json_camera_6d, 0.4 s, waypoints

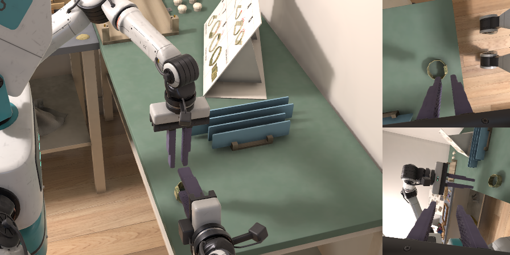R -11 113 1259, -26 -48 84, 2 86 50, 44. L -32 78 1526, -4 77 63, -96 15 -24, 20. Camera 1970, 3 -77 -64
{"right": {"position": [-0.011, 0.113, 1.259], "rotation": [0.966, -0.148, 0.210, 0.023, 0.864, 0.504], "gripper": 0.044}, "left": {"position": [-0.032, 0.078, 1.526], "rotation": [0.280, 0.618, -0.734, -0.959, 0.148, -0.241], "gripper": 0.020}}

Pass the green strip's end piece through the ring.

{"done": true}
